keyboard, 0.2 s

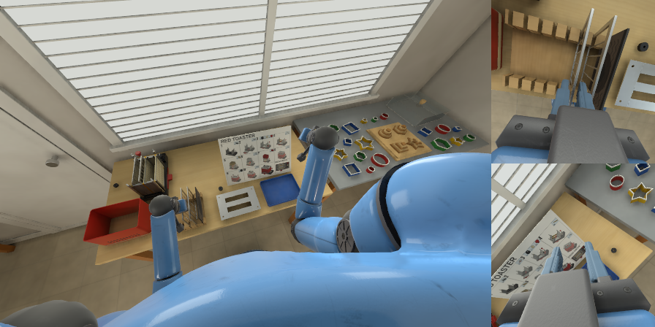R 274 544 506, 11 73 68, 92 19 -35, 40. L -302 768 256, -5 96 26, 95 -3 31, 16. Base. Camera 914, 0 83 56, 100 0 0

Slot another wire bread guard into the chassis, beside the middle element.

L> x16
